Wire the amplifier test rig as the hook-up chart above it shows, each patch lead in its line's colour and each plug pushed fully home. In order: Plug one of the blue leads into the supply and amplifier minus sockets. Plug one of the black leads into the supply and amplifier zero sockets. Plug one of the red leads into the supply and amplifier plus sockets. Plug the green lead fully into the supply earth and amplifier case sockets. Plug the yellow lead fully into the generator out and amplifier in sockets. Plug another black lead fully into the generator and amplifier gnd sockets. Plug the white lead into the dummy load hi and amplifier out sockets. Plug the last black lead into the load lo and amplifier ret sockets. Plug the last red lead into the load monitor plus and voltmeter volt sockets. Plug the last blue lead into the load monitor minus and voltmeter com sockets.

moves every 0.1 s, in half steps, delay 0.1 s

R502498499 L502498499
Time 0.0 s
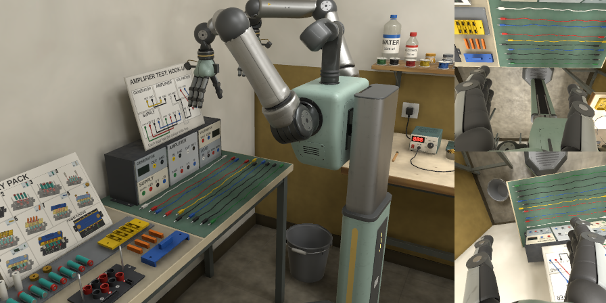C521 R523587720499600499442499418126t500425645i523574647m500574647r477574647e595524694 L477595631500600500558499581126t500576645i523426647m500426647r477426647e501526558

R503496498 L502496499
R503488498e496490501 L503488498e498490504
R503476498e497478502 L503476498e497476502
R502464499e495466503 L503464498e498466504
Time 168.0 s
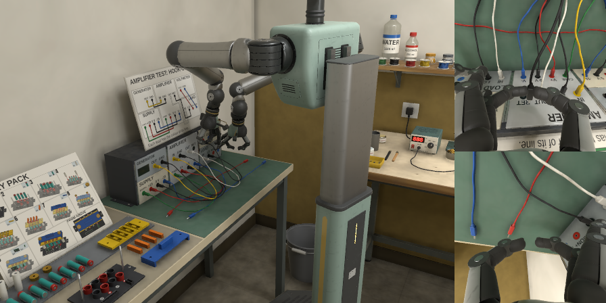C521 R505686733495597525403490522014t500484629i523599632m500515630r477602629e571589740 L467666701475597507443491418005t500513628i523423645m500490631r477423646e454558643

R533546523501566496500 L487528512
R521544518501550498500i500504496 L489522506
R514538512500528500500 L492518503
R506522508500512500500 L496508502
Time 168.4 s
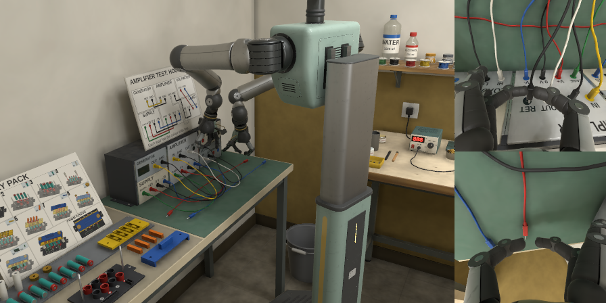C521 R512695738508597524421491560014t500483629i523599632m500515630r477602629e570594736 L464672705476597507443492418005t500513628i523423645m500490631r477423646e456562644

hold
hold
hold
R501498498
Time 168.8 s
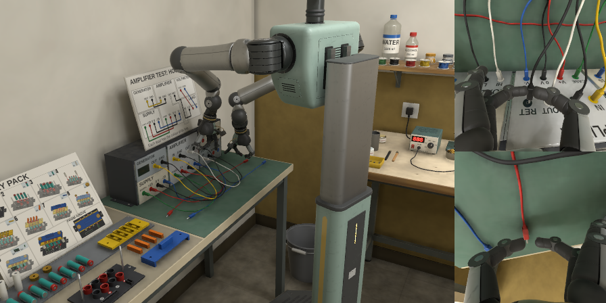C521 R512697739508597524422491563014t500483629i523599632m500515630r477602629e570594735 L464673705476597507443492418005t500513628i523423645m500490631r477423646e456562644

hold
hold
R500498497 L501498498
hold
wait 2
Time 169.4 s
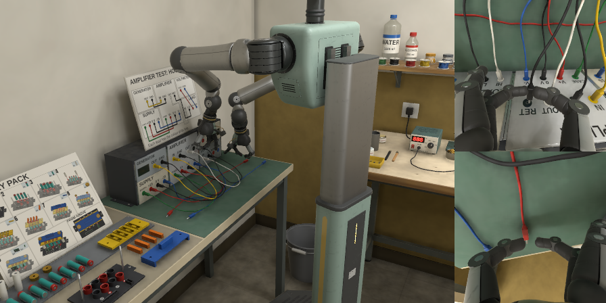C521 R512697738508597524422491562014t500483629i523599632m500515630r477602629e569594735 L463673705476597507443492418005t500513628i523423645m500490631r477423646e455562644

L499504504
L494508510
L491508511
L491506508
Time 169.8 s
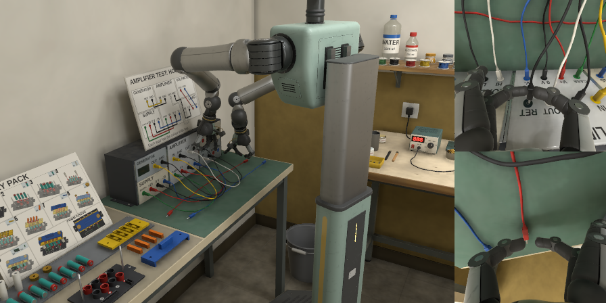C521 R512698738508597524422491562014t500483629i523599632m500515630r477602629e569594735 L462674707476597507443492418005t500513628i523423645m500490631r477423646e456563645

L492506506
L489506506
L490500505
L493496505
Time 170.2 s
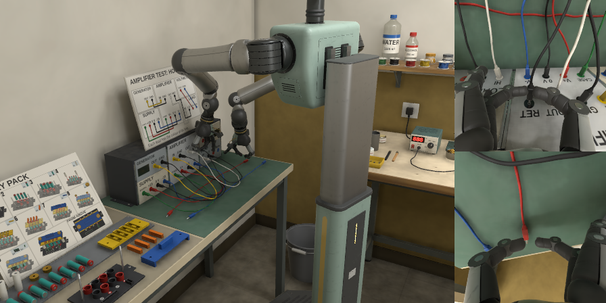C521 R512697738508597524422491562014t500483629i523599632m500515630r477602629e569594735 L460676708476597507443492418005t500513628i523423645m500490631r477423646e457564646

L492496503
L490496505t500490494i500499500m500518488r500499500
L490498505t500488493m500521485
Lt500487492m500523483
